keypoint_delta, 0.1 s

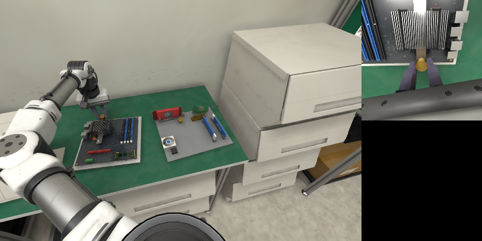R -353 533 536, 0 100 -1, -94 0 -34, 21. Base. Camera 598, 0 72 69, 100 0 0

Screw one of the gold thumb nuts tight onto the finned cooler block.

R500499500510500505491500498 B500500500
